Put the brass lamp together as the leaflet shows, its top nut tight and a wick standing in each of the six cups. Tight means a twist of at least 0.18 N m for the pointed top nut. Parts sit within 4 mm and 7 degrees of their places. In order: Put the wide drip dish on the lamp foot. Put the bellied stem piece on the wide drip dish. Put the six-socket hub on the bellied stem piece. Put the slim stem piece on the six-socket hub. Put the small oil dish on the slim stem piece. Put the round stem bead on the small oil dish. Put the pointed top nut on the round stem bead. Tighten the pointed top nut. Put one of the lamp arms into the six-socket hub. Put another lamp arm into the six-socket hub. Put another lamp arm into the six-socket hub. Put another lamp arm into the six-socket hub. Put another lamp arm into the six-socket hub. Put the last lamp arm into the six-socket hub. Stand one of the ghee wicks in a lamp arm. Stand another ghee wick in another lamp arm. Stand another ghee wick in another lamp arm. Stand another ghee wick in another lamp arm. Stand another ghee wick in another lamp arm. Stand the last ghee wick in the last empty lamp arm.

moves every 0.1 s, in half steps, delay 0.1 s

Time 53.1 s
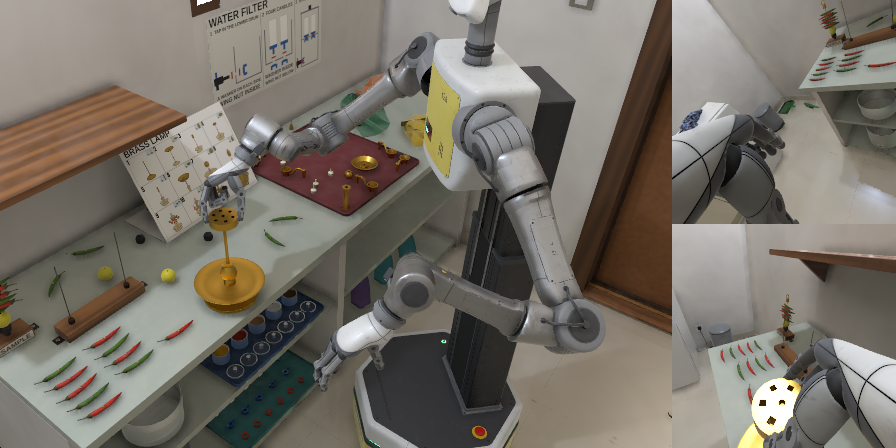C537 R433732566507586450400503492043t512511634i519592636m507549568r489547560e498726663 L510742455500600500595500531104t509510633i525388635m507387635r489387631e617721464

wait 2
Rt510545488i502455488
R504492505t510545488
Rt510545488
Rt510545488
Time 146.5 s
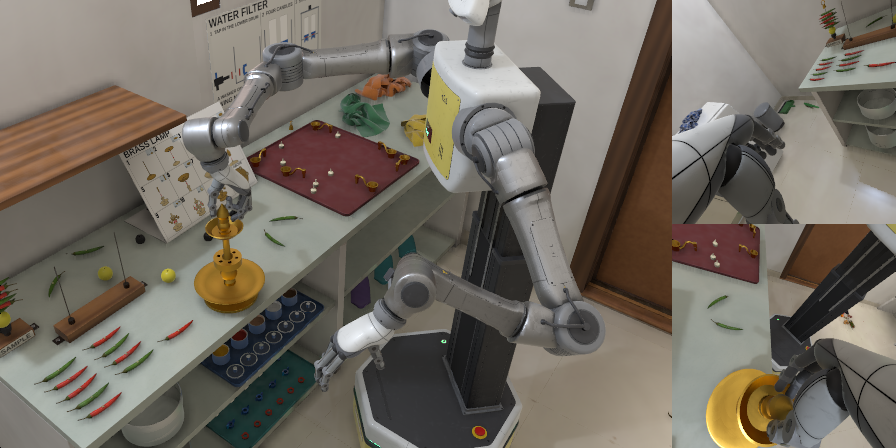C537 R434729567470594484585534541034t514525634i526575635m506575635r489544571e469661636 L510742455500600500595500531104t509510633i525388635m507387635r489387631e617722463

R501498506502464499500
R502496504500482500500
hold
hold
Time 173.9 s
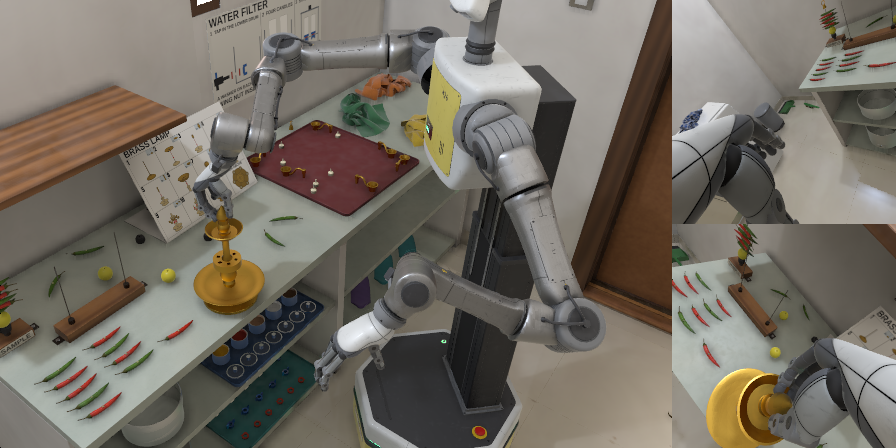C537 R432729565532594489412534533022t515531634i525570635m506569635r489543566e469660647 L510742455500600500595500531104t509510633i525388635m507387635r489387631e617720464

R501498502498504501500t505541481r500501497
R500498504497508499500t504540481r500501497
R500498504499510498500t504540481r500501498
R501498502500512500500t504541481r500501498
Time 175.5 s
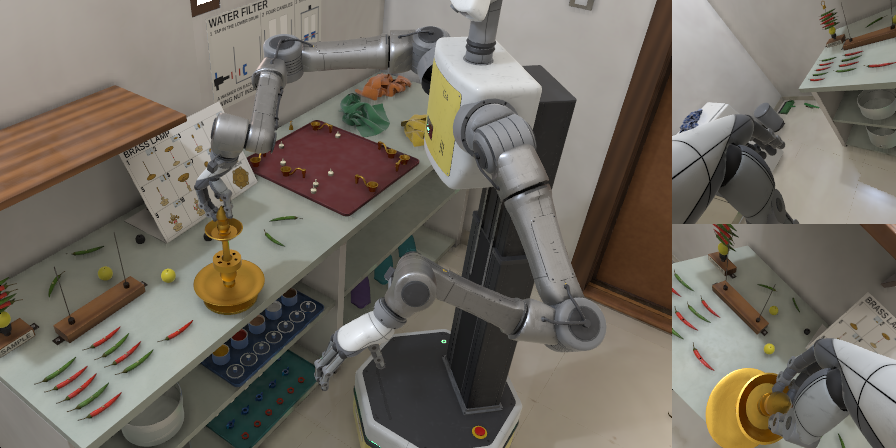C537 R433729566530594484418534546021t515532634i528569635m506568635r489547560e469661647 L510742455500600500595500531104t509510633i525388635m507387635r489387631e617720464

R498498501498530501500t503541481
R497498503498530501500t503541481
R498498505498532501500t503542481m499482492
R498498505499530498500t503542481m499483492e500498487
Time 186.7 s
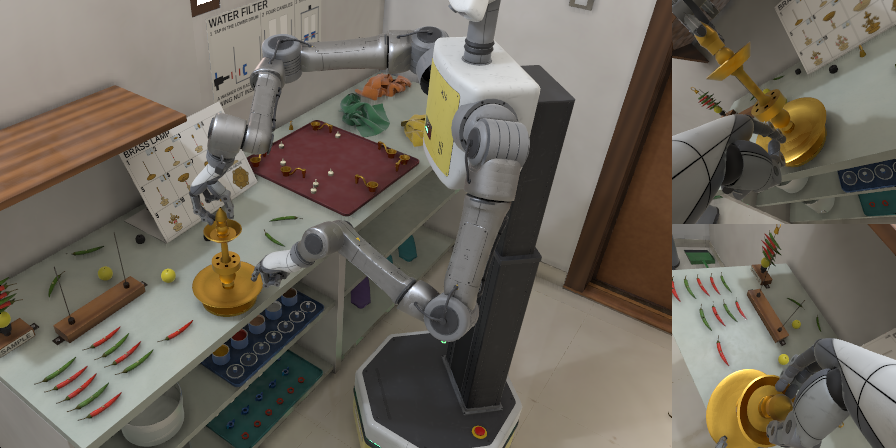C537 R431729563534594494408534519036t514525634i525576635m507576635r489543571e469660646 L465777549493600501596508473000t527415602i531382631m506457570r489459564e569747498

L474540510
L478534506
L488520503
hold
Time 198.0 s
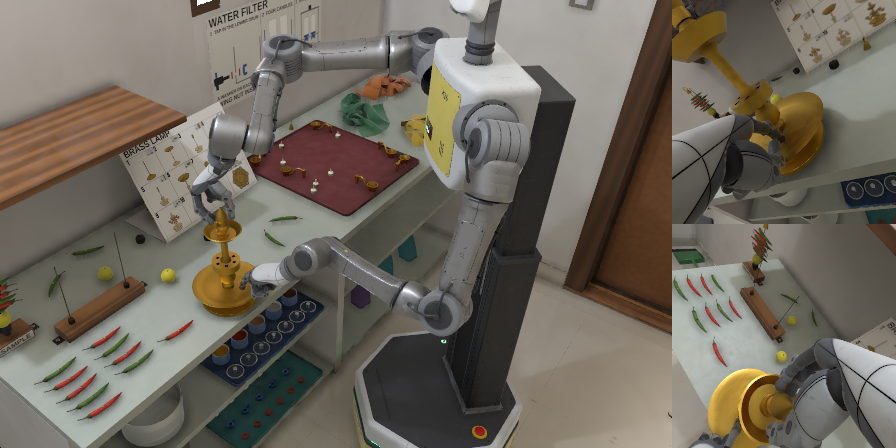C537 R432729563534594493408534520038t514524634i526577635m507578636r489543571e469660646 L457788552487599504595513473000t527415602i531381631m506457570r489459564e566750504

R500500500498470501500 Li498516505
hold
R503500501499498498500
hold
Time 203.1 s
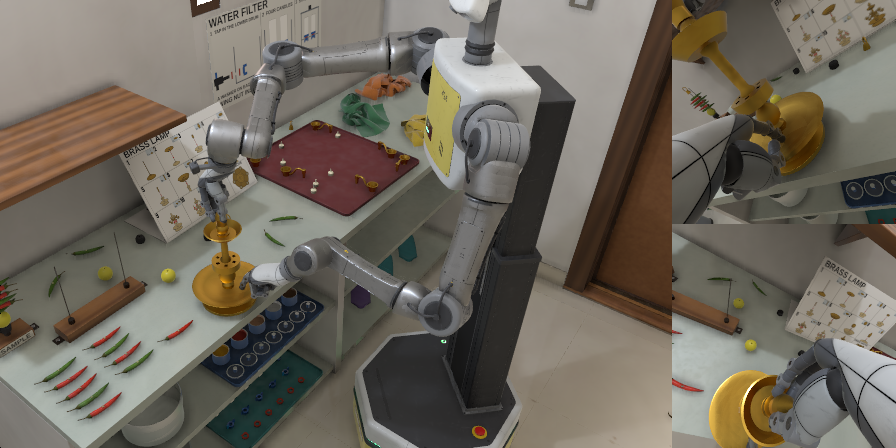C537 R431729563520594473443533575020t516533633i527566635m506572635r489546560e469662639 L457788552487599504595513473000t527415602i531381631m506457570r489459564e566749504

Rt502537483
R501498502500500500500t502537483
Rt502537483 Li497516505
Rt502537483
Rt501536483m500479491
Rt501536483 Li498517504
Rt500521493i497490497m500488496
Rt500502500i500499500m500499500
Rt500499500i500501500m499500500
Rm500501500
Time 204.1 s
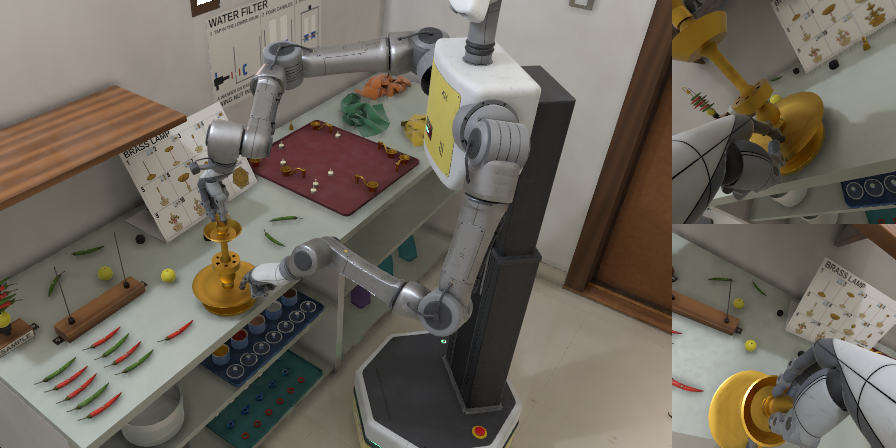C537 R431729563520594474443533575021t516532634i526566635m506572635r489546560e469662639 L457788552487599504595513473000t527415602i531381631m506457570r489459564e566749504

Rt500500499i500501500 L506520499
Rm500501500 Li498517505
Rt500497500i500504500m500504500
R501500502t499493501i499509500m500507500r500498505
Ri499510500m501505500r500497507
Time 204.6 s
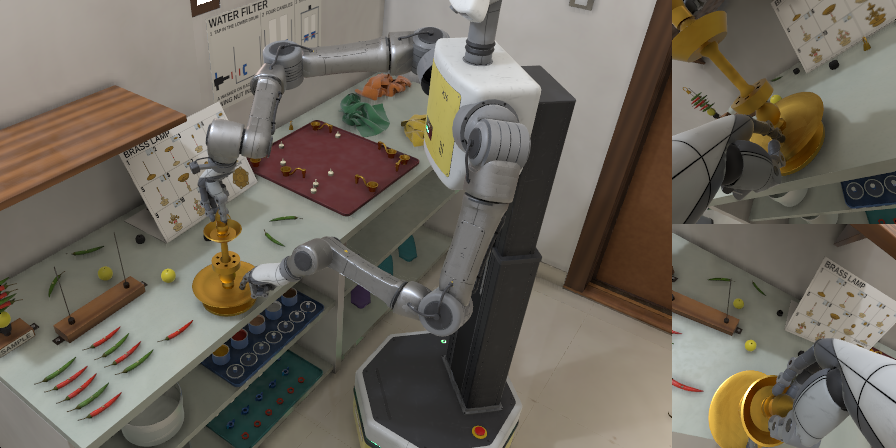C537 R431729563520594473443533575026t515530633i527569635m506575635r489546560e469662639 L457788552487599504595514473000t527415602i531381631m506457570r489459564e566749504

Rt499497501i499505500m501502500r500498508
Rm501499500r500499506
Rt500501500m500498500r500500504
Ri500499500m500497500
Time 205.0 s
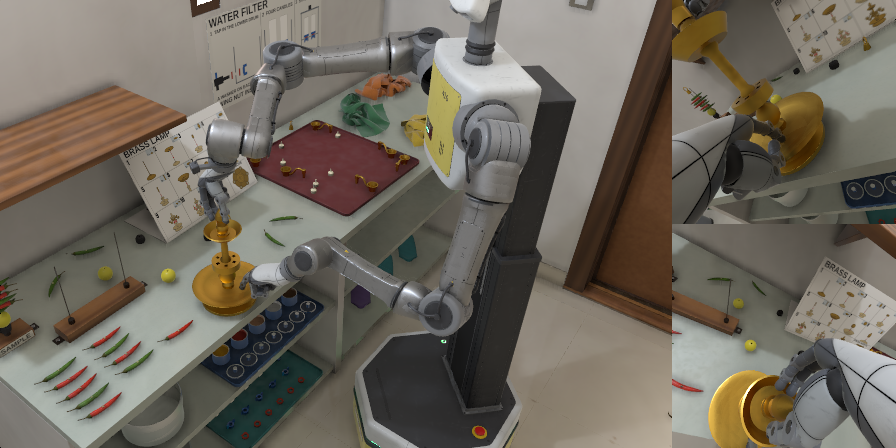C537 R431729563520594473443533575038t514524634i526577635m507580635r489543569e469662639 L457788552487599504595514473000t527415602i531381631m506457570r489459564e566749504

Rr500500501
hold
Li497518505
hold
R503492501499500498500t499497500i500504500m500503500 L510510498
R506478504497502497500t499493500i500507500m500507500 L519492493i498518506
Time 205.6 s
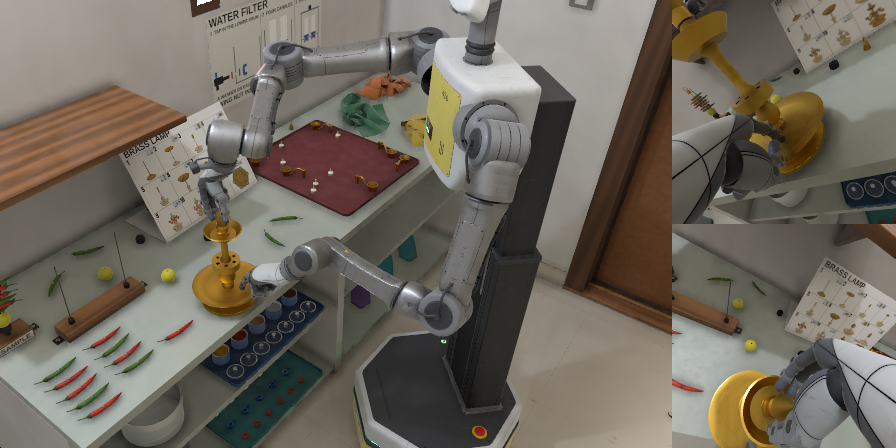C537 R431729563520594473443533575036t514525634i526577635m507577635r489543571e469662639 L458788552487599504595513473000t527415602i531381631m506457570r489459564e566749504

R506460504t499492500i500508500m500508500 L532468488
R506448504500500500500t499494500 L549444482i499514504
R505446502 L557428465497496495500i500503500
R504456500 L554424440497490495500i502488496
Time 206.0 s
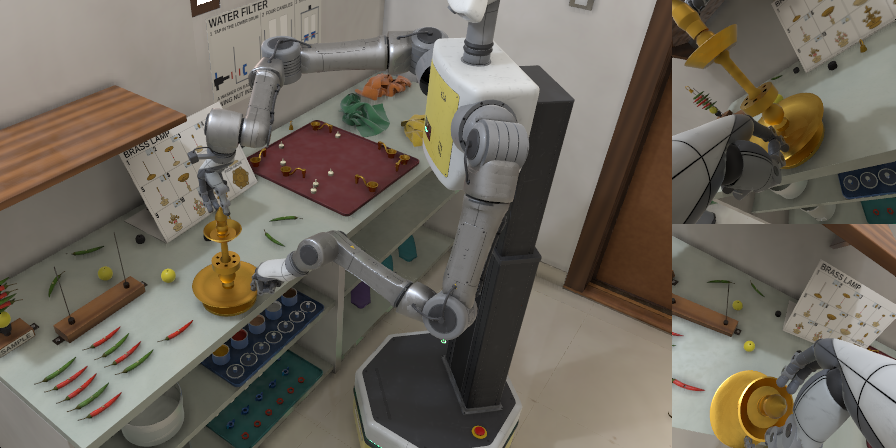C537 R432722563520594472444535575051t513517634i526585635m507585635r489543571e469658641 L464781549490599503596510473000t527415602i529398637m506457570r489459564e569749501

R503472501 L545426420497486495500i502484495
L542432410497484495500i502486496
L541436406497482495500
L542440404497482493500
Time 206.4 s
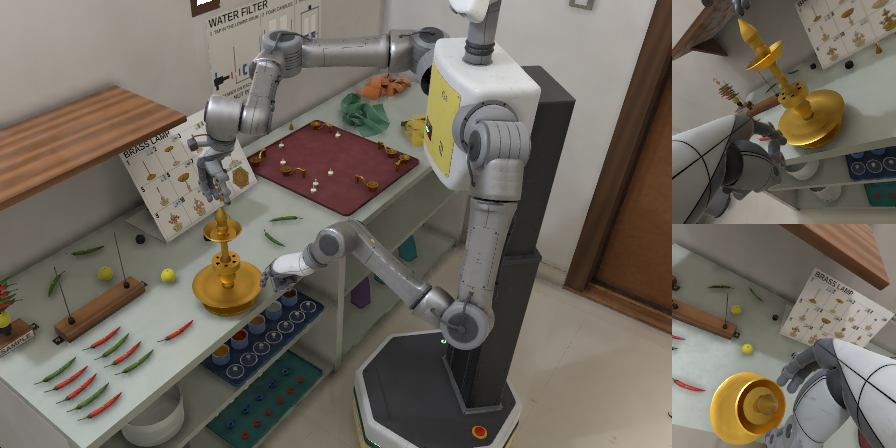C537 R432715563521594472444535575053t513516634i526585635m507585635r489543571e469655641 L476764530493600501598507484000t527415602i531383632m506457570r489459564e579744488

L542442401497482495500
L544444400497480495500
L546448399497480495500
L545454398497480495500
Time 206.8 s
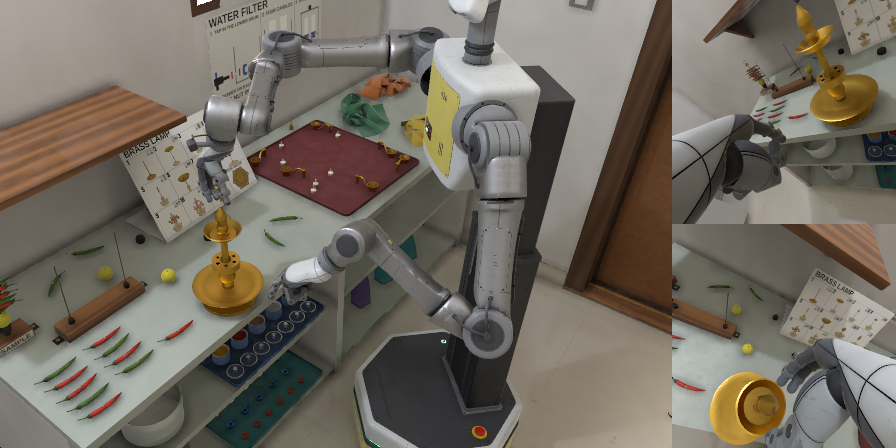C537 R432715563521594472444535575053t513516634i526585635m507585635r489543571e469655641 L484753511496600499600504497000t527415602i531381631m506457570r489459564e585740479

L546458395497480495500
L546462395497480495500
L548468394497480495500
L549474391497480495500
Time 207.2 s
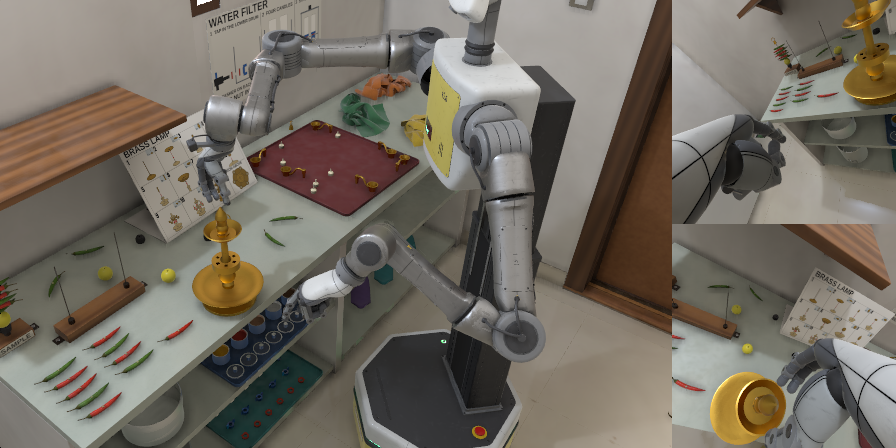C537 R432715563521594472444535575053t513516634i526585635m507585635r489543571e469655641 L494745488500600498599500512000t527415602i531381631m506457570r489459564e596732469

L547480397498480496500
L544486405498482496500
L537492419498484496500
L528496441498488496500
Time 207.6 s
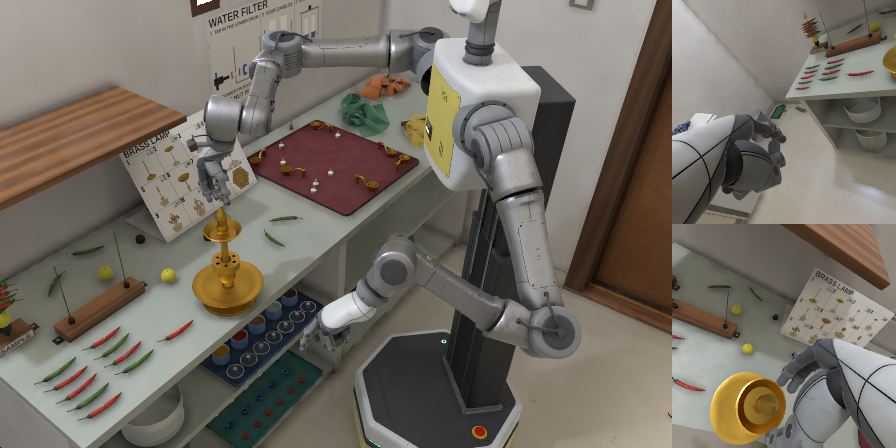C537 R432715563521594472444535575053t513516634i526585635m507585635r489543571e469655641 L504740465503600498597497526000t527415602i531381631m506457570r489459564e608724464

L517496466
L508498488
hold
hold
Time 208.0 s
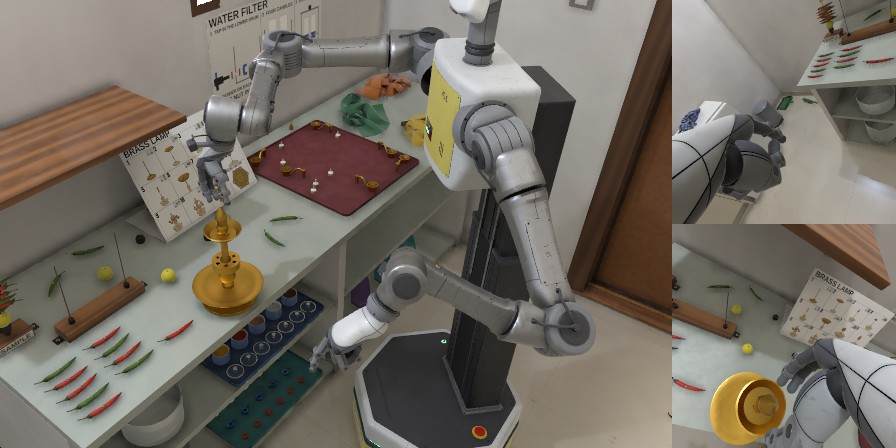C537 R432715563521594472444535575053t513516634i526585635m507585635r489543571e469655641 L508740455505600498595496531000t527415602i531381631m506457570r489459564e612721463

L502498504500498500500
hold
R503496503
hold
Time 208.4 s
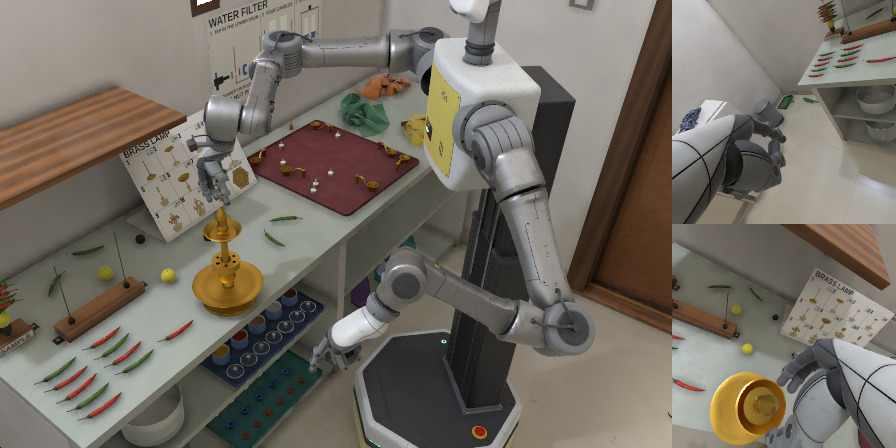C537 R432716563521594472444535575053t513516634i526585635m507585635r489543571e469655641 L508740455505600498595496532000t527415602i531381631m506457570r489459564e612721463

hold
hold
R508498527500502500500
R515498552502504499500
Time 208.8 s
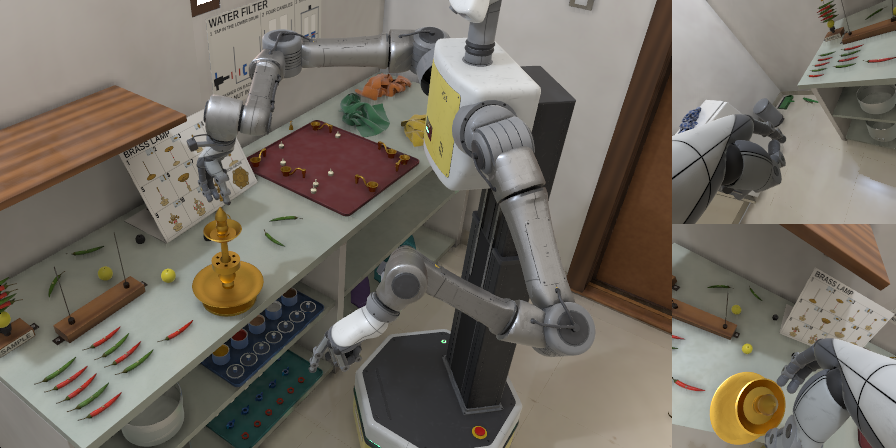C537 R432715564521594472444534575053t513516634i526585635m507585635r489543571e469655641 L508740455505600498595496532000t527415602i531381631m506457570r489459564e612721463

R522498580504504500500e501492568
R525500603506504499500e504490586
R529500615505506497500e510494592
R530500618507508497500e516474592
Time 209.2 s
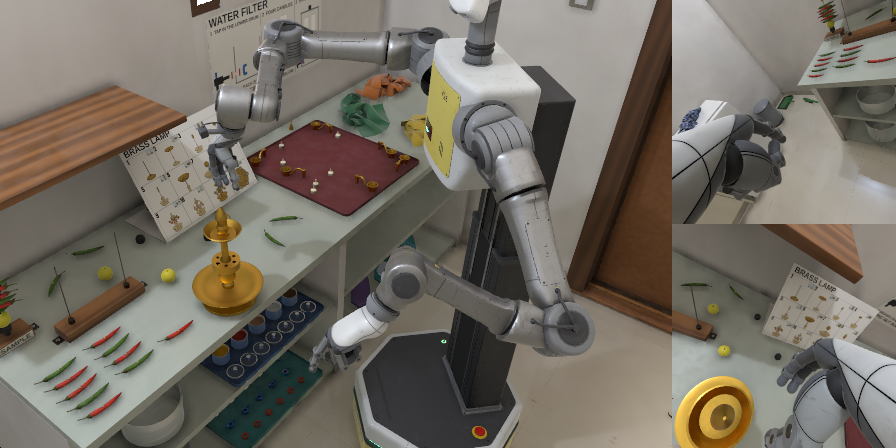C537 R436715582519595474446532578053t513516634i526585635m507585635r489543571e469654657 L508740456505600498595496532000t527415602i531381631m506457570r489459564e612721463

R528502619508508498500e522462591 L503498501
R529504621508506498500e528476595
R531504620507506497500e533484591
R529510621507508497500
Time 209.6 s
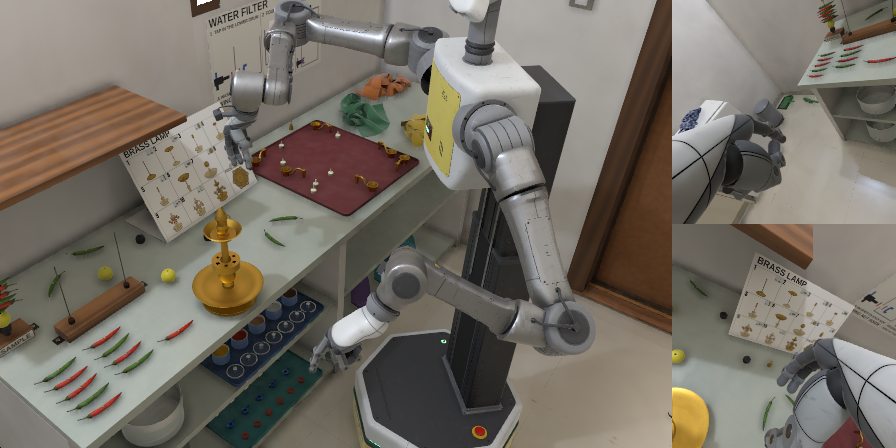C537 R442716608518596478451528582053t513516634i526585635m507585635r489543571e474648679 L508740455505600498595496532000t527415602i531381631m506457570r489459564e612721463

R529512621507508497500
R528512619507506497500
R528516619507506497500
R530518618507508497500
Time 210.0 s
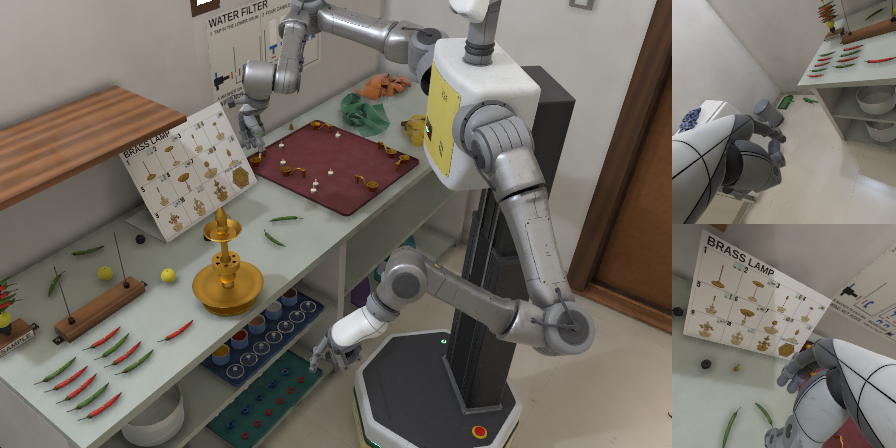C537 R449720638519597482457525587053t513516634i526585635m507585635r489543571e487647704 L508740456505600498595496532000t527415602i531381631m506457570r489459564e612721463

R530518618508508498500e559494570
R530520618508506498500e564488567
R529522616507506497500
R529524615507508497500
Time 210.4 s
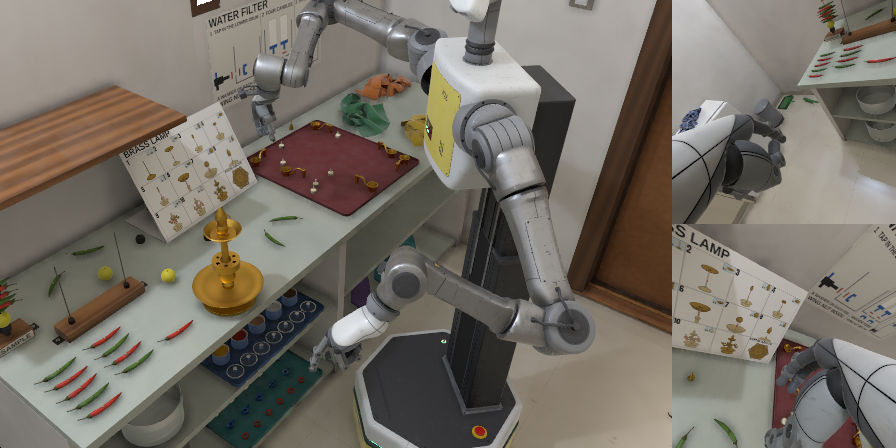C537 R454724661519597485461521590053t513516634i526585635m507585635r489543571e498645717 L508740456505600498595496532000t527415602i531381631m506457570r489459564e612721463

R529524615506508499500
R529526616506508499500
R529528615505508497500
R528528613507508497500
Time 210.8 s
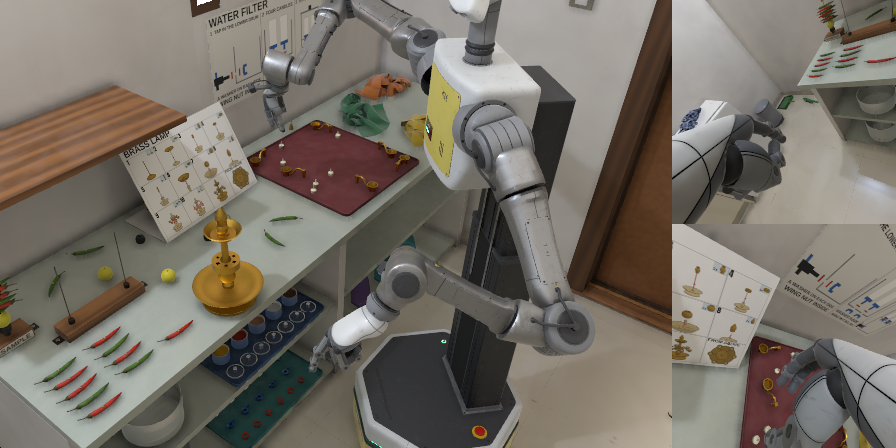C537 R460730686520597488467518593053t513516634i526585635m507585635r489543571e513644729 L508740456505600498595496532000t527415602i531381631m506457570r489459564e612721463

R528530613508506498500
R530532612506506499500
R530534612506508499500
R530534612508508498500
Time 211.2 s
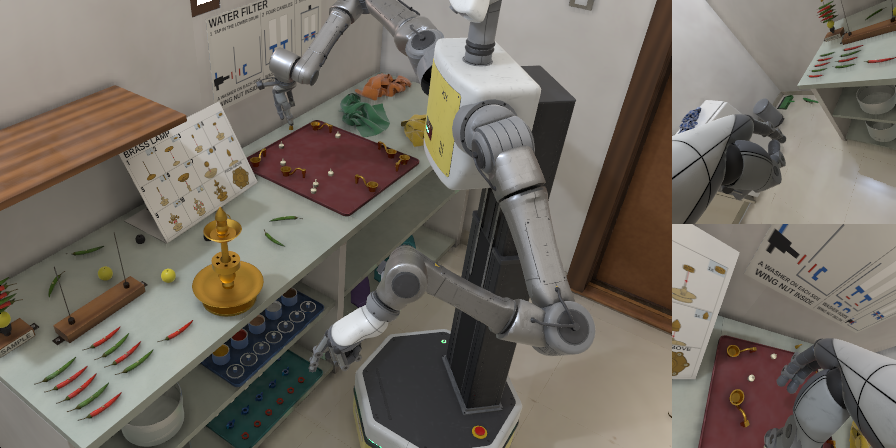C537 R467738715522597492473514595053t513516634i526585635m507585635r489543571e529642737 L508740456505600498595496532000t527415602i531381631m506457570r489459564e612721463

R529536610508508498500
R527538611506508499500
R527538611506508499500
R528540608506508499500
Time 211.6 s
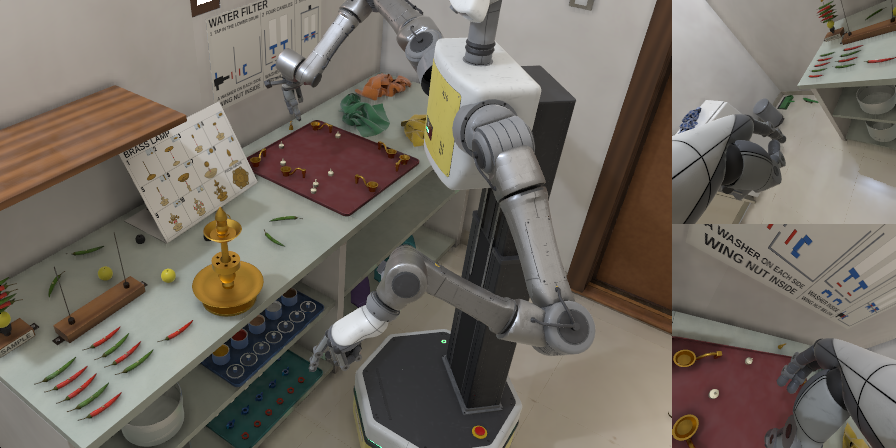C537 R472747740524597495479510597053t513516634i526585635m507585635r489543571e536642739 L508740456505600498595496532000t527415602i531381631m506457570r489459564e612721463

R528540608505508497500
R528542608505506497500e496514502
R527544606508506498500e491518500
R524544605508508498500
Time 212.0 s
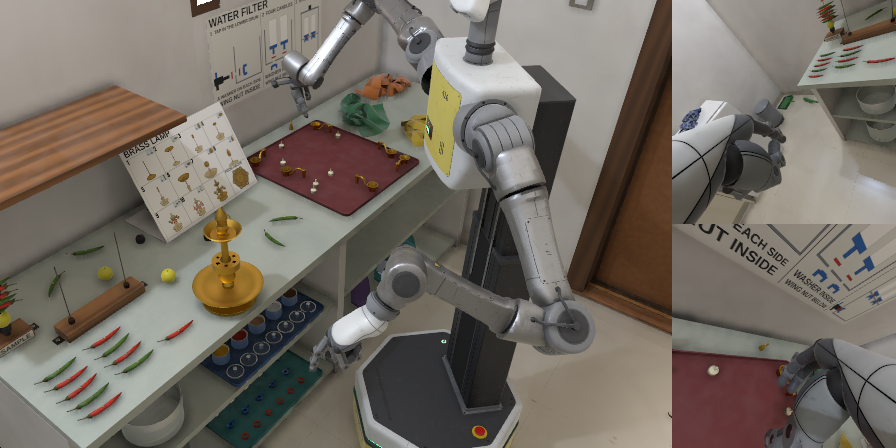C537 R478756764526597497484507599053t513516634i526585635m507585635r489543571e536645740 L508740456505600498595496532000t527415602i531381631m506457570r489459564e612721463

R524546605506508499500
R526548605506508499500
R526550605508508498500
R525550601508506498500
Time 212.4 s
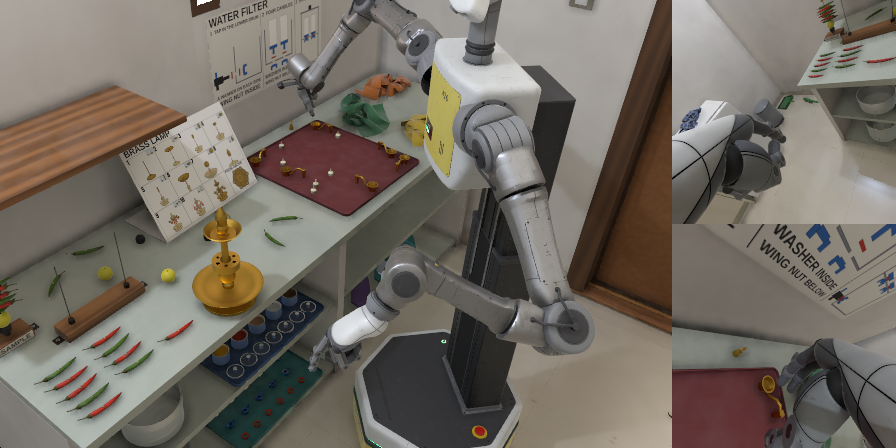C537 R483766785528596499490504599053t513516634i526585635m507585635r489543571e533652739 L508740456505600498595496532000t527415602i531381631m506457570r489459564e612721463

R521554589506506499500
R517556569506504499500
R509552540504502500500
R504542514e480550485
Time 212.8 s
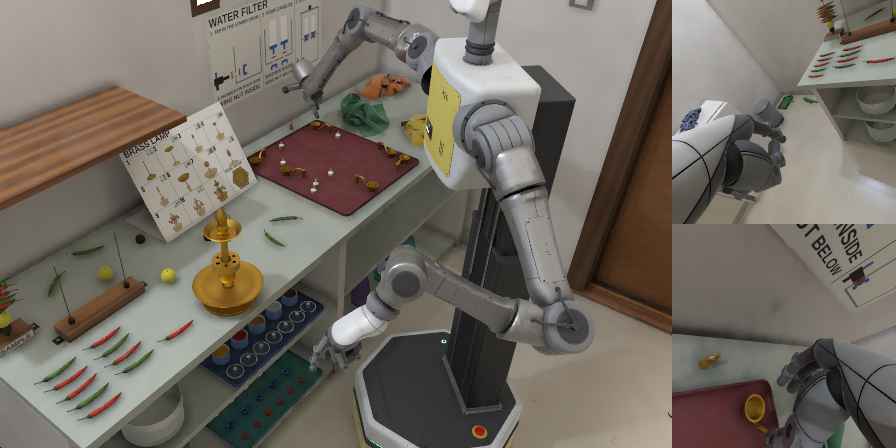C537 R487778804530595501494501600053t513516634i526585635m507585635r489543571e528667737 L508740456505600498595496532000t527415602i531381631m506457570r489459564e612721463

R502524499
hold
hold
hold
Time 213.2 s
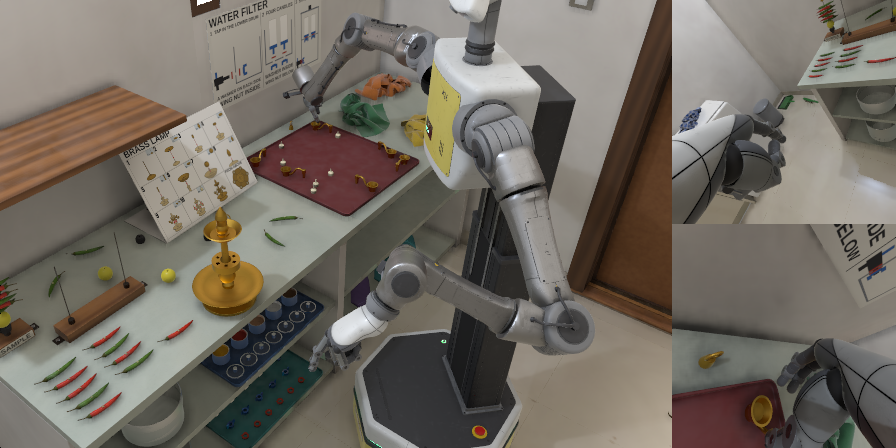C537 R487782805529596501494500600053t513516634i526585635m507585635r489543571e526674735 L508740456505600498595496532000t527415602i531381631m506457570r489459564e612721463

hold
hold
R500498496
R499498494
hold
